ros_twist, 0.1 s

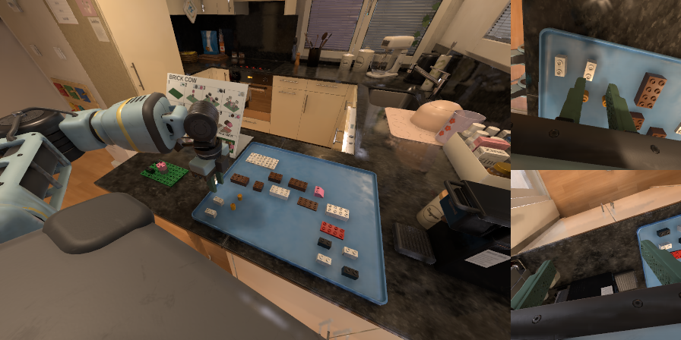R 289 -285 1168, 0 0 -100, 0 100 0, 110. L 397 317 998, 0 0 -100, 100 8 0, 27. Base. Head 30 43. Camera 151 41 1384, 64 36 -68, 49 -87 0

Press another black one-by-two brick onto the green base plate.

right_twist: {linear: {x: 0.000, y: 0.000, z: 0.000}, angular: {x: 0.00, y: 0.00, z: 0.00}}
right_gripper: {position: 0.110}
left_twist: {linear: {x: 0.021, y: -0.275, z: 0.002}, angular: {x: 0.00, y: 0.00, z: 0.00}}
left_gripper: {position: 0.027}
cmd_vel: {linear: {x: 0.000, y: 0.000}, angular: {z: 0.00}}
head: {pan: 0.00, tilt: 0.00}
